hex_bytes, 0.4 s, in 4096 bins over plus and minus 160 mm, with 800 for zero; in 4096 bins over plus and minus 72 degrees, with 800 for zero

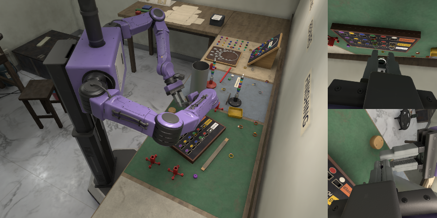R 107 799 835, -42 71 57, -42 -71 57, 5. L 91 811 856, 43 71 -56, 80 0 60, 20. Base. Camera 930, -1 70 71, 100 1 0

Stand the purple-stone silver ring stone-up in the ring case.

80C7FC7F9800800800FEF7FD7FE804800800800FFF9837E4711
